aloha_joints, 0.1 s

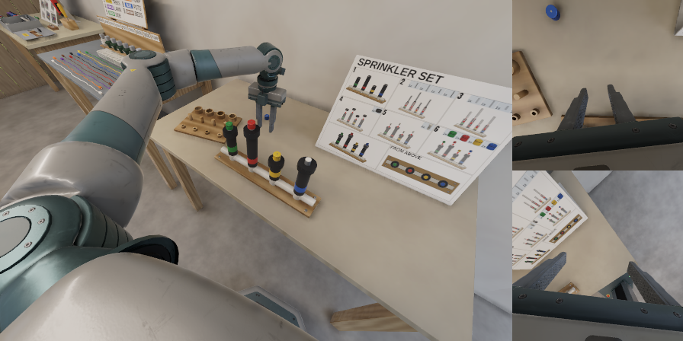R joints 142 40 -128 82 -53 95 -93, 598 -353 419, 1 0 -100, -83 -55 -1, 128. L joints 89 41 -92 80 90 -88 39, 697 303 92, 0 0 -100, 0 -100 0, 42. Torso joints 651. Base. Camera 117 31 573, 57 31 -76, 48 -88 0
[1.560, 0.710, -1.601, 1.394, 1.569, -1.531, 0.687, 0.33, 2.478, 0.699, -2.234, 1.434, -0.934, 1.667, -1.620, 1.00, 0.651, 0.000, 0.000, 0.000]

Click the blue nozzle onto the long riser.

[1.557, 0.708, -1.601, 1.383, 1.571, -1.530, 0.678, 0.33, 2.472, 0.691, -2.234, 1.426, -0.932, 1.667, -1.621, 1.00, 0.651, 0.032, 0.027, -0.001]
